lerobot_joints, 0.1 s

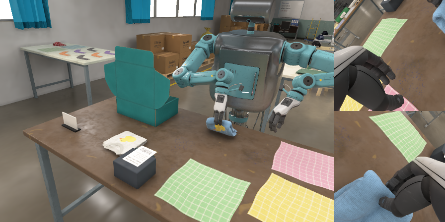R joints 63 11 -71 104 32 -97 69, 445 25 894, -16 0 -99, 97 16 -16, 3, tips 16 40 122, 20 59 125, 4 57 124. L joints 68 80 -76 135 50 -55 46, 413 270 930, 0 0 -100, -94 33 0, 32, tips 15 -23 124, 21 -70 125, 4 -70 125. Torso joints 301. Base. Camera 1418 345 1395, -76 -50 -42, -56 83 3
{"right_j1.pos": 62.8, "right_j2.pos": 11.0, "right_j3.pos": -71.4, "right_j4.pos": 104.5, "right_j5.pos": 32.1, "right_j6.pos": -96.7, "right_j7.pos": 68.9, "right_grip.pos": 3, "right_thumb_x.pos": 16.2, "right_thumb_y.pos": 39.8, "right_thumb_z.pos": 122.5, "right_index_x.pos": 20.3, "right_index_y.pos": 58.8, "right_index_z.pos": 125.0, "right_middle_x.pos": 4.5, "right_middle_y.pos": 57.1, "right_middle_z.pos": 123.8, "left_j1.pos": 67.8, "left_j2.pos": 79.6, "left_j3.pos": -75.8, "left_j4.pos": 135.1, "left_j5.pos": 50.0, "left_j6.pos": -54.7, "left_j7.pos": 46.0, "left_grip.pos": 33, "left_thumb_x.pos": 14.6, "left_thumb_y.pos": -23.4, "left_thumb_z.pos": 123.9, "left_index_x.pos": 21.2, "left_index_y.pos": -70.3, "left_index_z.pos": 125.0, "left_middle_x.pos": 4.2, "left_middle_y.pos": -70.3, "left_middle_z.pos": 125.1, "t1.pos": 301.2, "forward.pos": 0.0, "left.pos": 0.0, "turn_left.pos": 0.0}

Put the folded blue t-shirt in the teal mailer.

{"right_j1.pos": 63.7, "right_j2.pos": 11.8, "right_j3.pos": -70.5, "right_j4.pos": 108.4, "right_j5.pos": 33.7, "right_j6.pos": -98.4, "right_j7.pos": 67.6, "right_grip.pos": 0, "right_thumb_x.pos": 17.1, "right_thumb_y.pos": 54.0, "right_thumb_z.pos": 116.9, "right_index_x.pos": 20.8, "right_index_y.pos": 46.7, "right_index_z.pos": 120.6, "right_middle_x.pos": 3.9, "right_middle_y.pos": 53.8, "right_middle_z.pos": 122.1, "left_j1.pos": 67.8, "left_j2.pos": 79.6, "left_j3.pos": -75.8, "left_j4.pos": 135.1, "left_j5.pos": 49.9, "left_j6.pos": -54.7, "left_j7.pos": 46.0, "left_grip.pos": 34, "left_thumb_x.pos": 14.7, "left_thumb_y.pos": -23.2, "left_thumb_z.pos": 123.9, "left_index_x.pos": 21.1, "left_index_y.pos": -70.7, "left_index_z.pos": 124.8, "left_middle_x.pos": 4.3, "left_middle_y.pos": -70.4, "left_middle_z.pos": 125.1, "t1.pos": 301.2, "forward.pos": 0.0, "left.pos": -0.2, "turn_left.pos": 0.0}
